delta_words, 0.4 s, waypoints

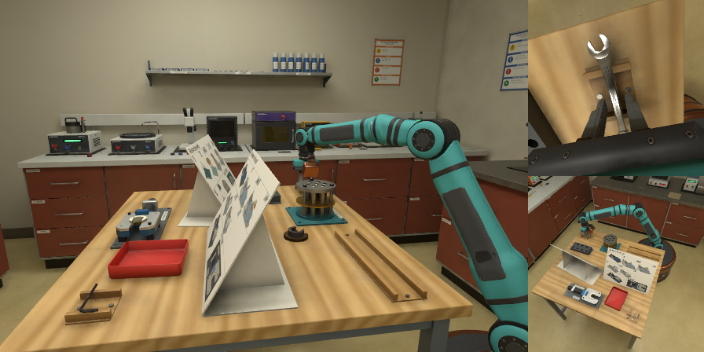R 190 381 1413, 0 100 0, 99 0 14, 30. Base. Camera 1262, 0 23 97, 100 0 0

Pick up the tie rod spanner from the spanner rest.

R down 2 tipaway 0 close 30 B500500500
